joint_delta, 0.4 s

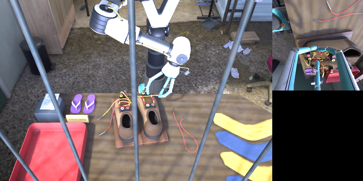R joints 100 22 -114 98 -92 85 -68, 478 -84 921, 6 -29 -95, 78 -58 23, 38, tips 0 -10 200, 1 6 197, -52 30 200. Torso joints 398. Base. Camera 1298 -304 1835, -69 8 -72, 14 99 -2

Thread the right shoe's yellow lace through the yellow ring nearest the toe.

R496494546493554491427485t500505499i496493498m501500500 B500500500
